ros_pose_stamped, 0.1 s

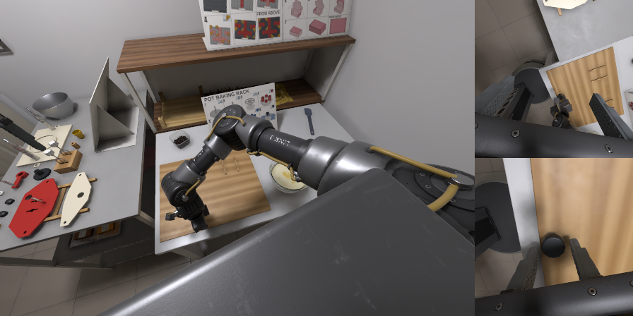R 344 27 803, 0 0 -100, 100 0 0, 46. L 460 301 1242, 0 0 -100, 72 -69 0, 110. Base. Head -26 54. Camera 116 -31 1508, 53 -25 -81, -43 -90 0
right_pose: {position: {x: 0.3438, y: 0.0271, z: 0.8025}, orientation: {x: 0.706, y: 0.708, z: 0.000, w: 0.001}}
right_gripper: {position: 0.0458}
left_pose: {position: {x: 0.4600, y: 0.3007, z: 1.2421}, orientation: {x: 0.921, y: 0.391, z: 0.002, w: 0.001}}
left_gripper: {position: 0.1100}
base: {forward: 0.0000, left: 0.0000, turn_left: 0.000}
head: {pan: -0.449, tilt: 0.948}

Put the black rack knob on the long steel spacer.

right_pose: {position: {x: 0.3434, y: 0.0268, z: 0.7874}, orientation: {x: 0.706, y: 0.708, z: 0.001, w: 0.002}}
right_gripper: {position: 0.0451}
left_pose: {position: {x: 0.4602, y: 0.3008, z: 1.2420}, orientation: {x: 0.921, y: 0.391, z: 0.002, w: 0.000}}
base: {forward: -0.0001, left: -0.0002, turn_left: 0.000}
